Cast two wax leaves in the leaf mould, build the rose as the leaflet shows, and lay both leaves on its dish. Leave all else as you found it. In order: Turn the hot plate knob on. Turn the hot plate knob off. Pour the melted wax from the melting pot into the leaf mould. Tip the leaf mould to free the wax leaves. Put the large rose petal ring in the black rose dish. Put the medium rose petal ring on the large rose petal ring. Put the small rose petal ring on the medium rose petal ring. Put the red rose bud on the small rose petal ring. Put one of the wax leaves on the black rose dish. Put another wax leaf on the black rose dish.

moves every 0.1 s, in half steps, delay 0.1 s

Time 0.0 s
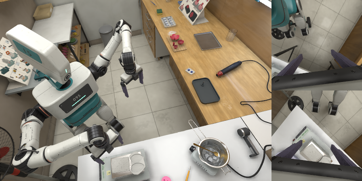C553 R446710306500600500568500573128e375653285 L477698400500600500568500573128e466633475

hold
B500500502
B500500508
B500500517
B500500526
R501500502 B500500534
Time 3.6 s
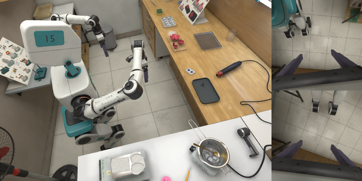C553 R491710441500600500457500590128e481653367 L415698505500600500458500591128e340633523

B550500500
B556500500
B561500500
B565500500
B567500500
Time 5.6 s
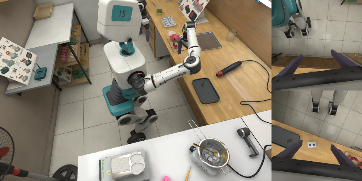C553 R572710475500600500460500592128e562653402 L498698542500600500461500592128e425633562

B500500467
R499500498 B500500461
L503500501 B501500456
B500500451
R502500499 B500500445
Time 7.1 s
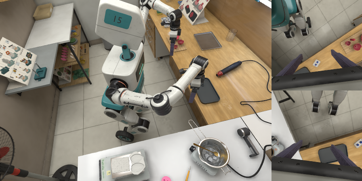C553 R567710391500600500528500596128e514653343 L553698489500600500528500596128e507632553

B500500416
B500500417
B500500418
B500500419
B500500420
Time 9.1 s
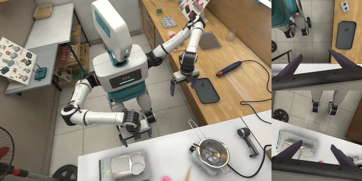C553 R480710320500600500594500534128e407653336 L551698390500600500594500534128e576633461

hold
hold
hold
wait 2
L499500498498498501500
L495500496496492505500
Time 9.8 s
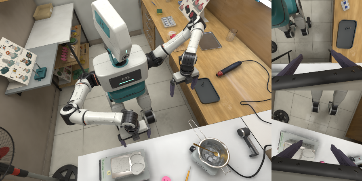C553 R480710320500600500594500533128e407653336 L551698390500600500594500533128e577633460

L491500494494486509500
L488500489491480513500e501506513
L483500485490474518500e499506517
L478498481488468522500e503512519
L477494475487460528500e506518525
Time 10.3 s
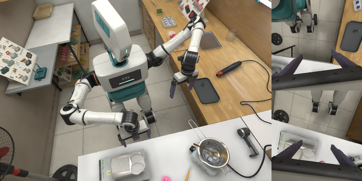C553 R480710320500600500594500533128e407653336 L548698386489599491586514549128e578636465

L473488470487456532500e507522526
L470482465486452538500e508528528
L470476460486446545500e509532532
L469468456488444551500e511536531
L470458450489442557500e511540528
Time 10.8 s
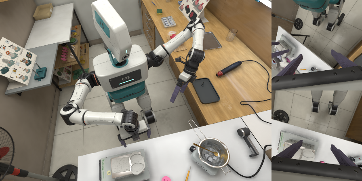C553 R480710320500600500594500533128e407653336 L540693377464588468544546577128e580643473

L474448445492440565500e512544526
L479438445496440574500e512548523
L486430445500442581500e515552519
L494422442504444588500e515552512
L502418444507448596500e514556507
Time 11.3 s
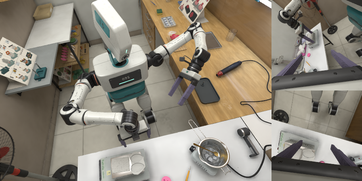C553 R480710320500600500594500533128e407653336 L534679364443556440469553579128e582653477

L511416447510454601500e516560502
L521416448513460606500e516558495
L529422448517466611500e515554486
L534430449520472613500e516552480
L540440451523478614500e517546470
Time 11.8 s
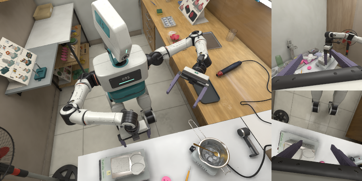C553 R480710320500600500594500533128e407653336 L539656349443506418419481555128e587668477

L541454450524484615500e513540465
L539468449526490614500e514538460
L535486447529494612500e516536454
Re498498501 L529498446527496609500e512526449
L519508445528498606500e513516446
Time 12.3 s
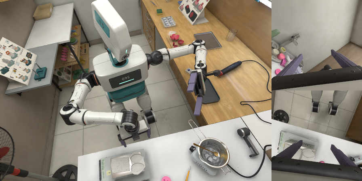C553 R480710320500600500594500533128e407653336 L549646335465478409480407530128e590679467

L511528447532500601500e509510447
L504538450532500594500e507502448
L498548453532496586500e505496445
L493554459530494580500e502490448
L489558464531492573500e503486453
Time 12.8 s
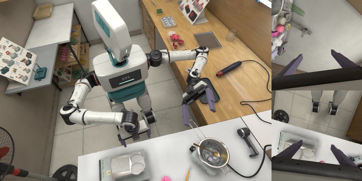C553 R480710320500600500594500533128e407653336 L552653321487483402566425504128e592681452

Re500498500 L488558470529490567500e500480455
Re500502500 L486562478527488561500e497478459
L489560486526486552500e496476464
L492556491525484546500e497478466
Re499500498 L494552494522484541500e494474468
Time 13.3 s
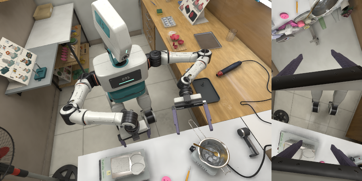C553 R480710320500600500594500533128e407653336 L548669313501506400598478500128e592676440

L497550499519482533500e494474473
L502542503516482528500e493474478
L503534505513484525500e494474483
L502528506512486518500e494480483
L504524507509488513500e494484487
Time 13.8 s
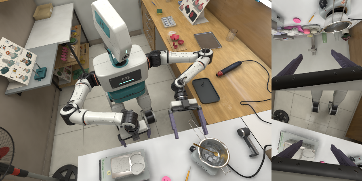C553 R480710320500600500594500533128e407653336 L548683314513526404598510516128e590669433

L503518505507490510500
L503512505504492507500
L501506502502496503500
hold
L500500500
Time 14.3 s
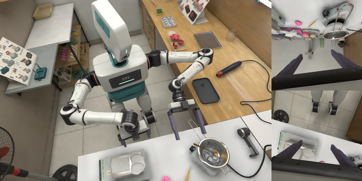C553 R480710320500600500594500533128e407653336 L549686315518531407596516524128e590668431

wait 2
L493518500501494502487
L486540500501486502461e489504457
L479566501502478499500e479510430
L477586505502472499460e470522412
L482596509500468500500e461536406
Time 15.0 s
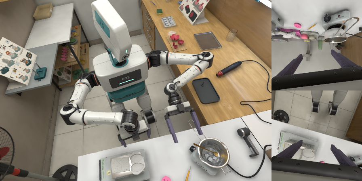C553 R480710320500600500594500533128e407653336 L545697315529533410592516536122e585670417

L491596513500466500460e459546414
Re500500500 L502598518500466500467e456554428
L511598521500468500481e459558443
L521596525500468500500e464562459
L527590528500470500500e471560473
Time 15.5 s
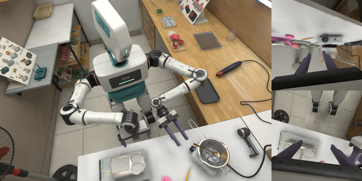C553 R480710320500600500594500533128e407653336 L545722319553532421578517560052e576682401

L527572523500476500500e478546484
L521548518500484500500
L511524510502492499500
hold
L500502500
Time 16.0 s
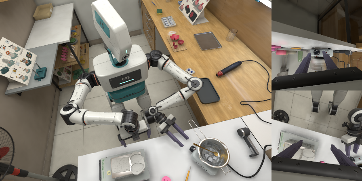C553 R480710320500600500594500533128e407653336 L551738324567532433565517574052e571693397

hold
L500500500
hold
hold
L513500487
L526502474
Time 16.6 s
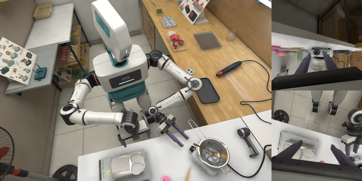C553 R480710320500600500594500533128e407653336 L551738324567532433566516574052e571693397

L537506464
L540510462e507494507
L531510471e505494504
L519508481e501500502
L509504492e501500502
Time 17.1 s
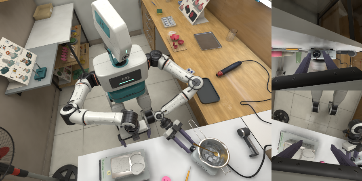C553 R480710320500600500594500533128e407653336 L560740315567532433565516574052e573692399

Le500498500
L500500500
L500500500498500501496
hold
hold
L500500500501500497496
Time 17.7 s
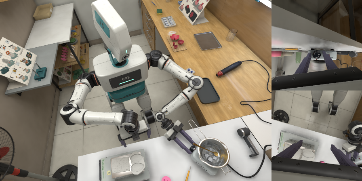C553 R480710320500600500594500533128e407653336 L560741314567532433565517574048e573692399

hold
L499500498500500500496
hold
L500500500500500500496
hold
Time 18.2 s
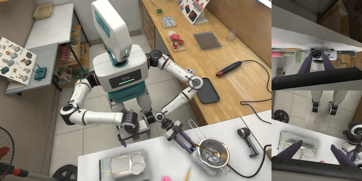C553 R480710320500600500594500533128e407653336 L560741314567532433565517574040e573692399

L500500500500500500496
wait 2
L500500500502500499500
L500500500511504491500
L500500500520510480500
L500500500535518466500
L498500501547522455500e492462484
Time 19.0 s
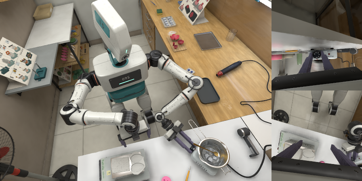C553 R480710320500600500594500533128e407653336 L560741314568532433569506573036e572691398

L500500500551524450500
L502500499551526450500
L501502497551526450500e487460484
L501502497551526450500
L501502497551524450500
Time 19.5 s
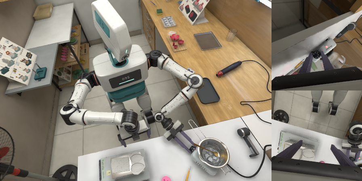C553 R480710320500600500594500533128e407653336 L560741315568531433570444544036e569681394

L501502497552524452500e489478490
L501504497552526452500e500490500
L503506501554526451500e501494502
L504506502556524450500e501498502
L504506502554524451500e506504506
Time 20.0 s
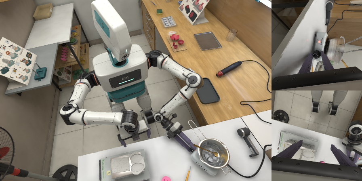C553 R480710320500600500594500533128e407654336 L560740314567530433532406489037e566676391

L506504501552524452500e501498502
L506504501554522451500e500496500
L507506503553522449500e500498500
L505506504553522449500e500504500
L506504506553522449500e500502500
